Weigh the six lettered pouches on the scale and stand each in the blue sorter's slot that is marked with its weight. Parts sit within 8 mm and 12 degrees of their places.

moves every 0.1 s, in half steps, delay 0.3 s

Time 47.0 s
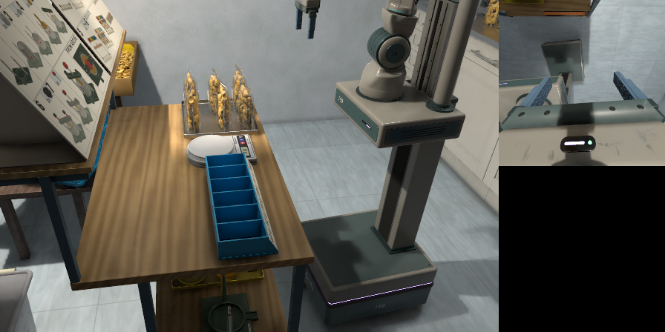C534 R551618643500600499473501596110e623521609

hold
B505500506
B516500521
B529501540
B537502553
R497500497 B536502550
B526501534
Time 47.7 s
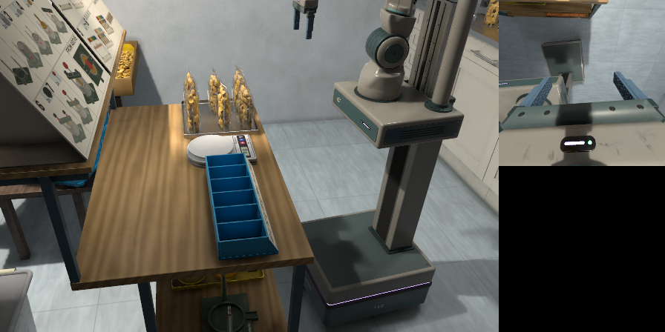C534 R547618640499600499470501595110e621521608

B513500510
B511500486
R503500503 B522499465
R497502501 B537498448
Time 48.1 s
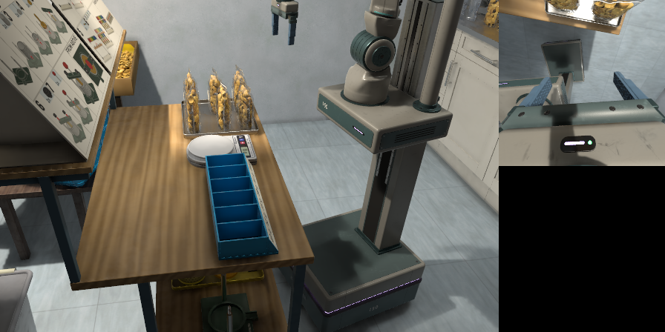C534 R530618624500600500458500591110e607521602

B546498439
B547498440
B540498449
B528499463
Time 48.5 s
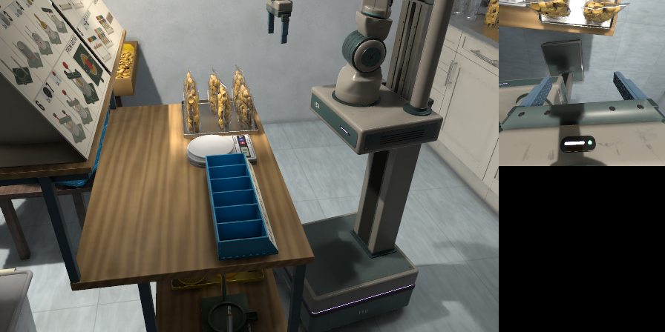C534 R524618629500600499468500595110e600521599

B513500484
R504498500
hold
hold
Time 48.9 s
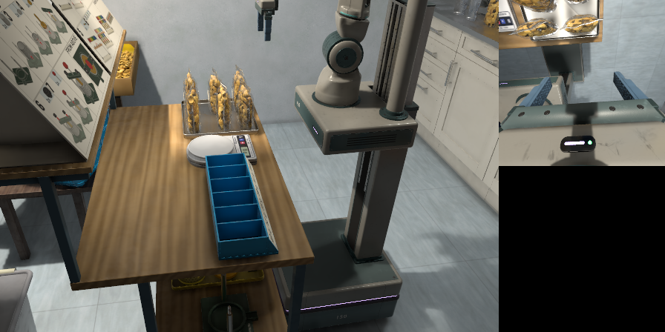C534 R514619637500600499481501598110e584521596

hold
hold
hold
R498502496500506500460
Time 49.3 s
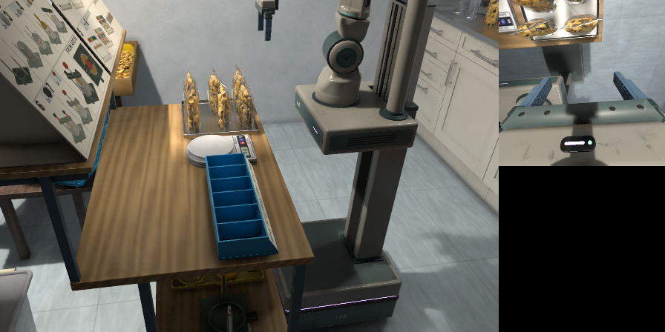C534 R514618636500600499481500598110e583521596

R493506489502514500500
R490512481502524500500
R489514475500532500500
R487516470500538500500
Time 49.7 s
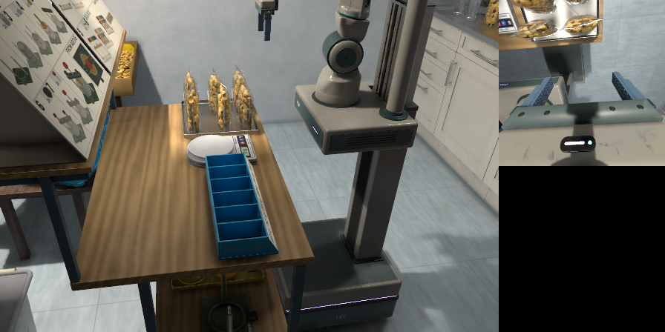C534 R514619636500600500483500599090e583521596

R485518470500538500500
R486518468500538500500
R486518468498538500500
R485516470500540500500
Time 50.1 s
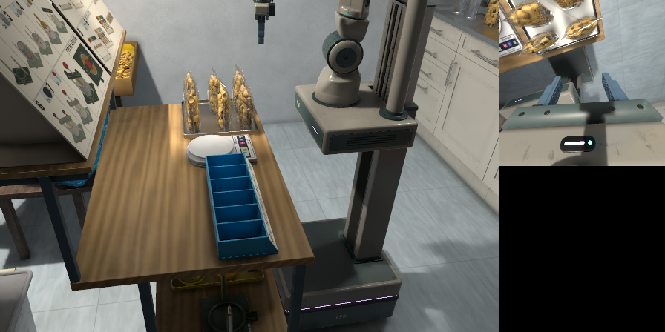C534 R512622630500600500507500600070e582521596

R485516470500540500500
R485516470500538502500
R486518468500538502500
R488518468500538500500
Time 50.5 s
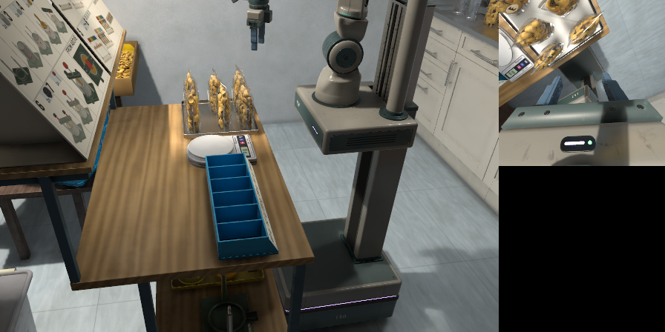C534 R509625624500600500534500594070e579521595

R486518468500538500500
R485516470500540500500
R485516470500540502500
R485516470500538502500
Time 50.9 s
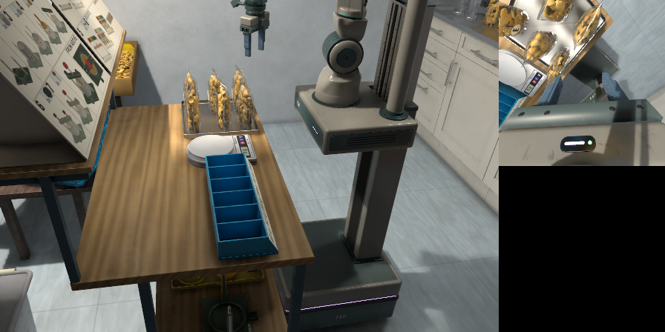C534 R506629617500600500558500581070e576521594

R486516468500538500500
R486518468498538500500
R485518470498538500500
R487516470500538500500
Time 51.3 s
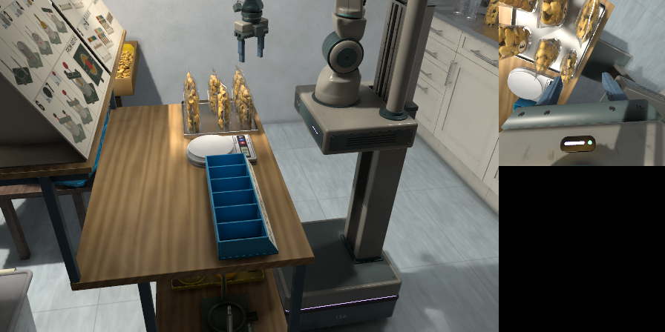C534 R503632611500600500579500562070e573521593

R487516470500538502500
R487514474500534502500
R490512479500528500500
R492508485500520500500
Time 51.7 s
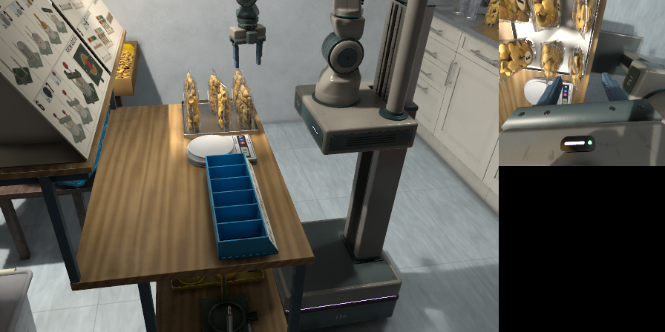C534 R500636605500600500593500538070e568521592

R495506489500512500500
R497502494500506500500
hold
R500500500
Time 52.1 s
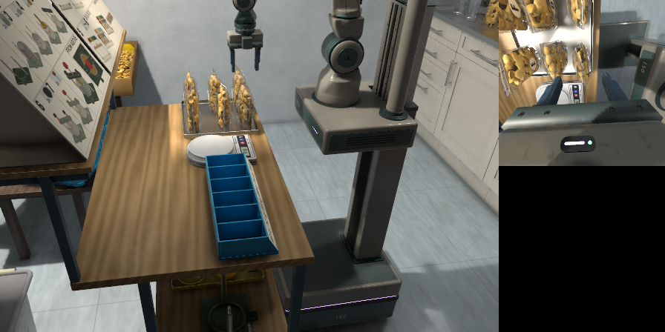C534 R498638601500600500598500520070e565521591

hold
hold
hold
R502514498
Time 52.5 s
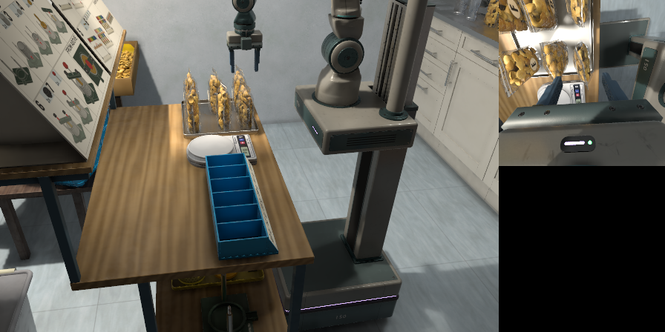C534 R498639600500600500598500519070e564522591

R503532494500498500500
R503552492500496500500
R501564492500496500500
R500566496
R500564498498498502500
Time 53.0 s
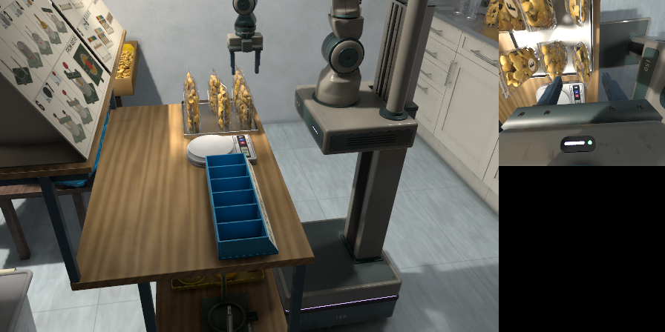C534 R499642600500600500598500519070e562522591

R500558500
R500554500
R500542500
R500528498
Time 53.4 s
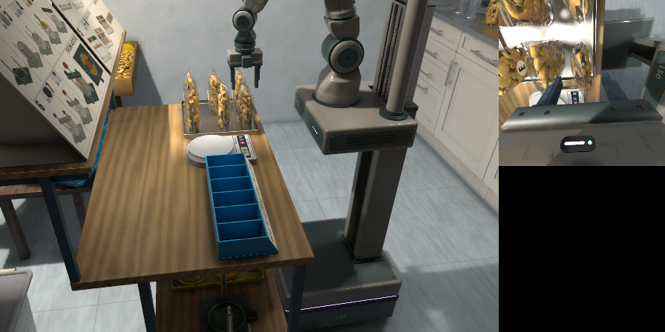C534 R499655599500600500598500521070e550524590

R500514500
R500504500
hold
R500498500500500500462
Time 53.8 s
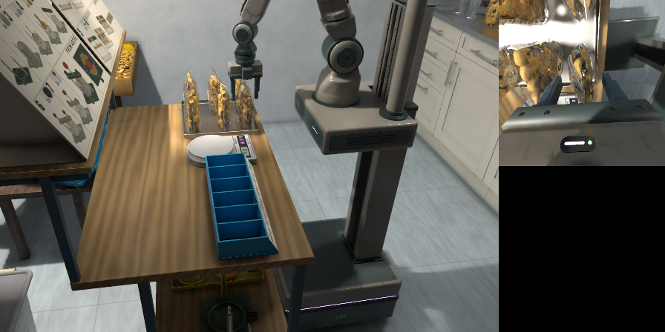C534 R499664599500600500598500521070e541528590

R500500500
hold
hold
hold
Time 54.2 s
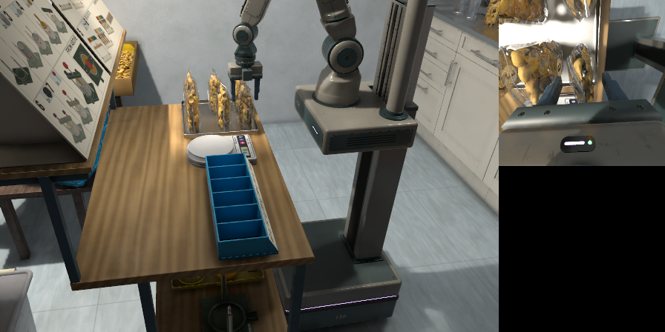C534 R499664599500600500598500521070e541528590

hold
hold
hold
hold
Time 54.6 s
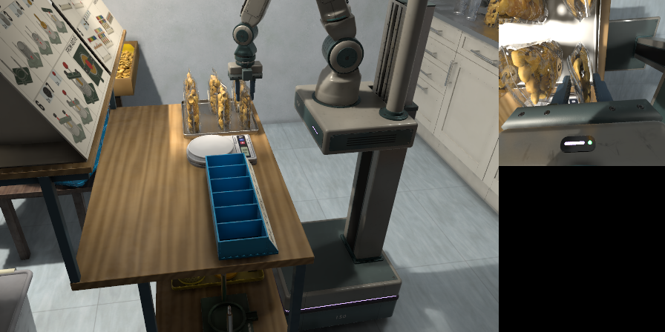C534 R499664599500600500598500522037e541528590

R500480500
R502456498
R504434482
R507426461502498500500
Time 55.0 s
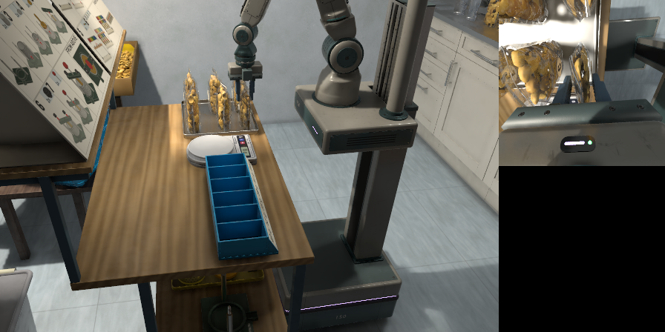C534 R499664599500600500598500522035e541528590

R503448428502494500500
R495478403500492500500
R472496394500492498500
R450500397500492498500
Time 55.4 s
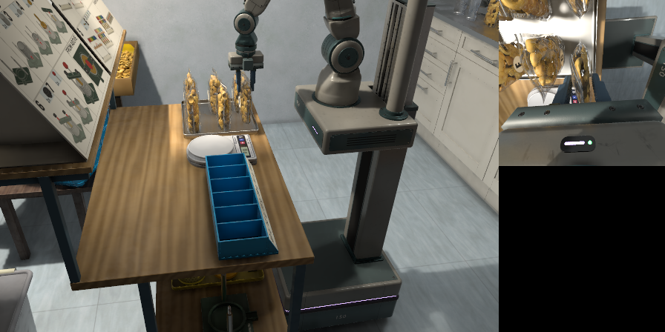C534 R499653595500600500598500522035e553524589

R435500406498492500500
R426500411498492500500
R424498414500492500500
R425502419500490500500
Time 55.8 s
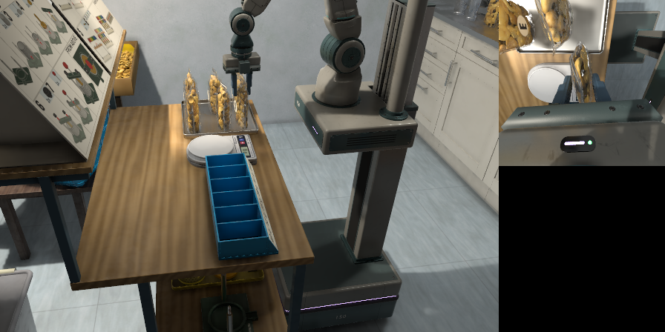C534 R495650574500600501596499527035e552524583

R436512430498492502500
R450522448498494502500
R473530471
R490530487
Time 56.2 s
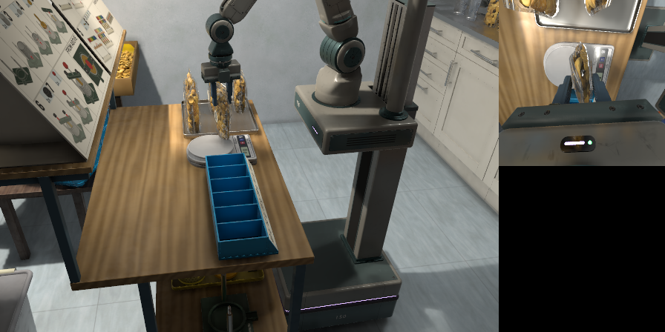C534 R480650556501600501594499534035e540529575

R498518498
R500506502500500500527
hold
hold
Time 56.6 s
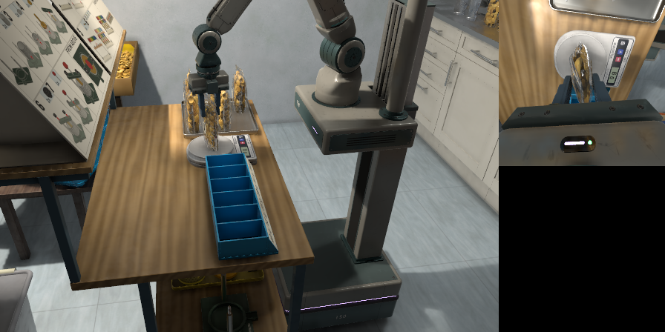C534 R473656549500600500593500536035e532534570

hold
hold
hold
hold
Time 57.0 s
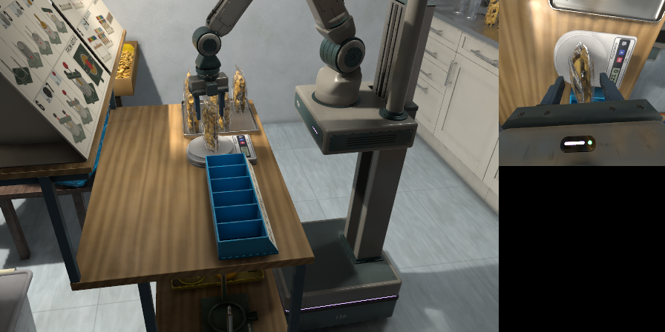C534 R473656549500600500593500536062e532535570

hold
hold
hold
hold
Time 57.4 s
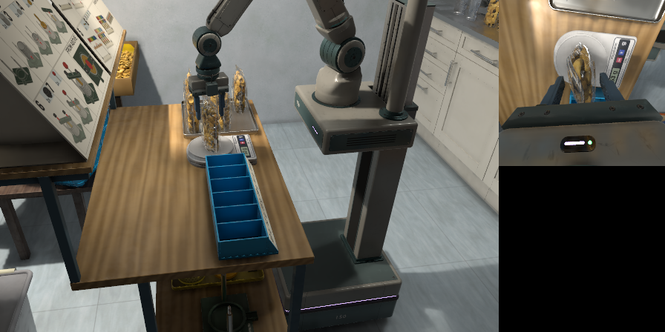C534 R473656549500600500593500536062e532535570

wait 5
R500500500500500500471
hold
hold
hold
hold
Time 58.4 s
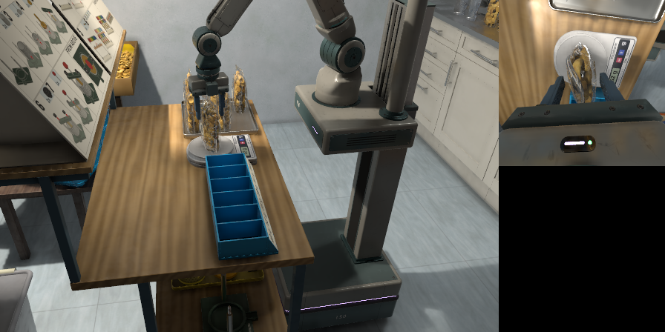C534 R473656549500600500593500536051e532535570

R500486498
R502466496500498500500
R507456475500488502500
R514460447500476500496
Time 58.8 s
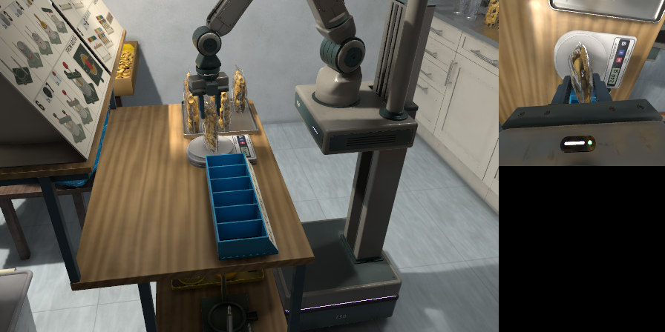C534 R473656549500600500593500536037e532535570

R517472422500466500500
R520482414500464500500
R521488412500462500500
R521490412500460500500
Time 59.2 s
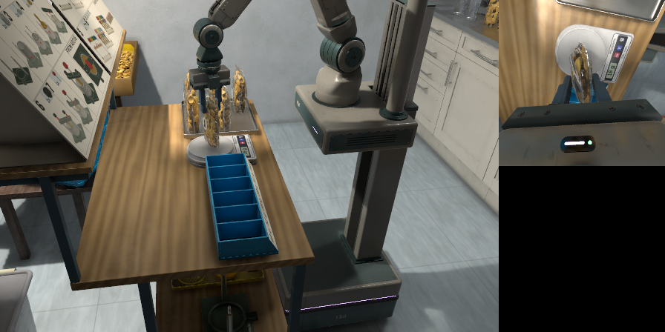C534 R475649544500600500590500544036e536532570

R521490410500460500500
R523490410500460500500
R523490410500462500500
R523492410498462500500
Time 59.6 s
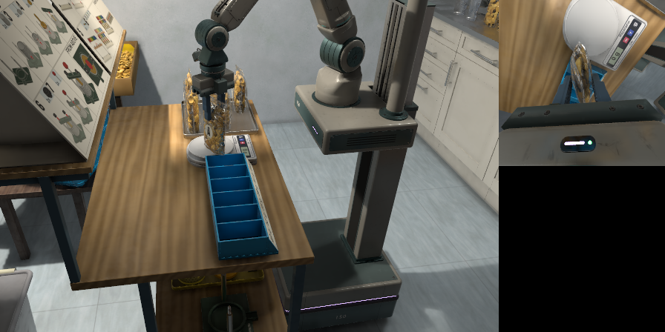C534 R479646526500600500575500566035e537533565

R521494412498460500500
R521498412500460500500
R521498410500462500500
R523500410500462500500
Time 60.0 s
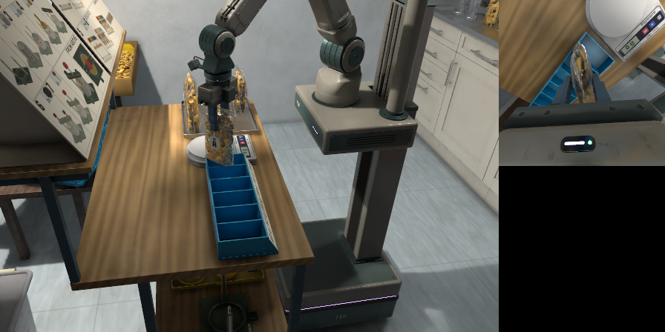C534 R484644507500600500553500585035e537536558

R523498410500460500500
R521500412500460500500
R521500410498462500500
R520500414498462500500
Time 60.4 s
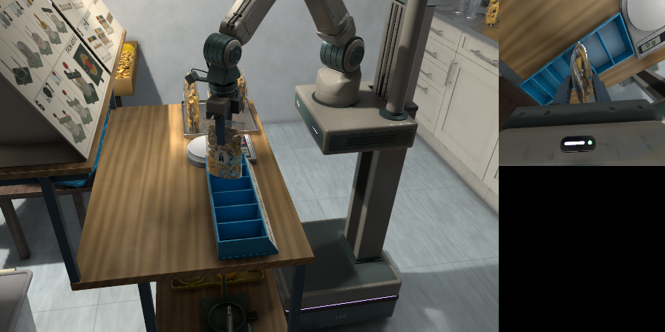C534 R489644488500600500528500596035e535541550

R519498422500466500500
R516500433500472502500
R512508453500480502500
R507516473498488500500
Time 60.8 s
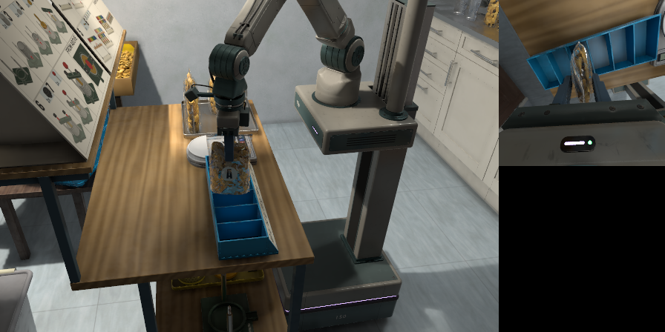C534 R493644470500600500500500600035e533548541

R501514490
R498504498500498500500
R500500500
hold
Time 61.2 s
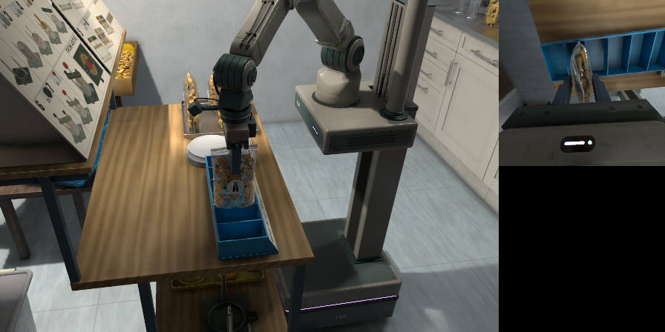C534 R496646459500600500484500599035e532554534

hold
hold
R506504497
R513510491
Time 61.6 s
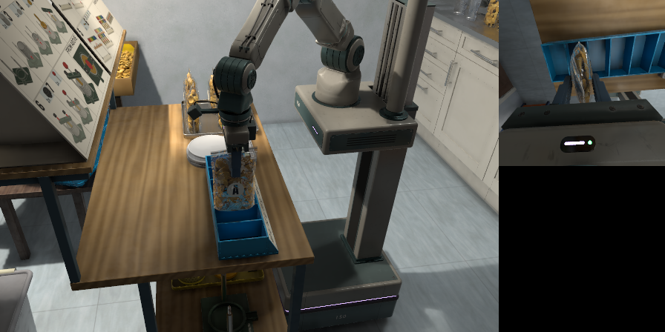C534 R496646459500600500483500599035e532554533

R513516491
R509522493
R504530497
R502540500
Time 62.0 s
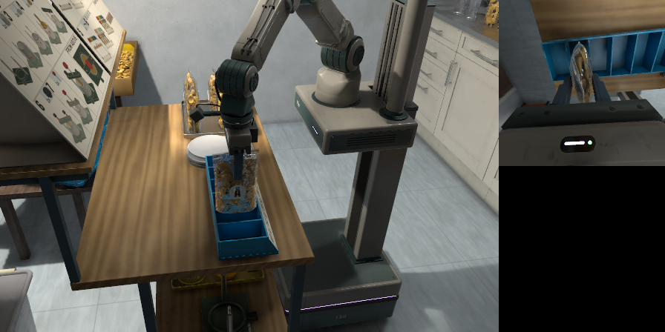C534 R498648458500600500483500599035e532555533

R500548500
R498550500
R500542500
R500530502
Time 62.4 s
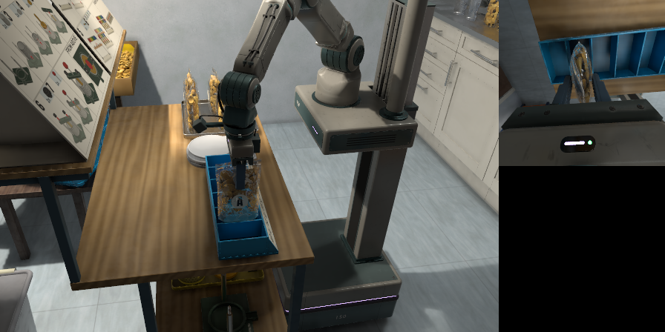C534 R499655457500600500483500599035e532557531

R500514500
hold
hold
R502500500498500500515
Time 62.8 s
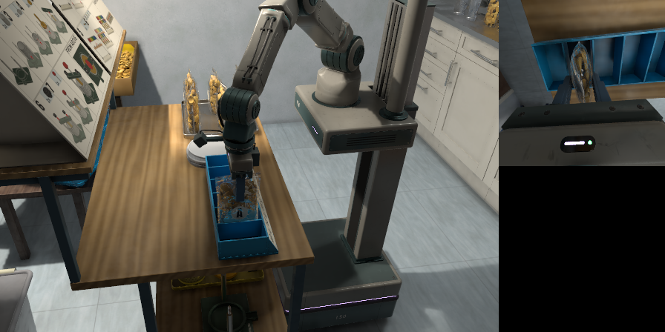C534 R499663457500600500483500599035e530561528

hold
hold
hold
R500496500
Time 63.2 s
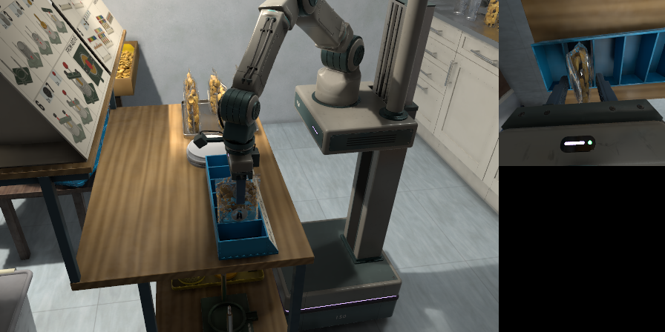C534 R499663457500600500483500599050e530561528

R500478500
R500454502
R500424502
R499406506500502500500
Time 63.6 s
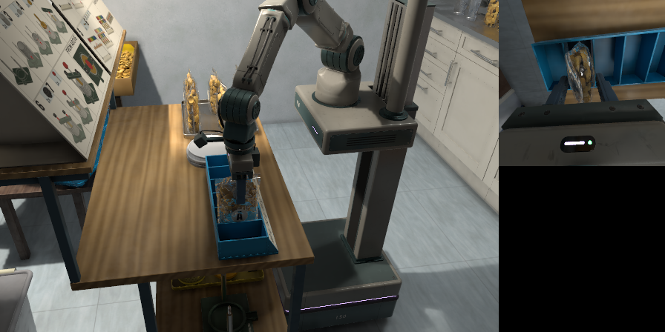C534 R499663457500600500483500599050e530561529

R494412532502510500500
R490434563502520500500
R487464593500530500500
R487488607500534500520e512444570
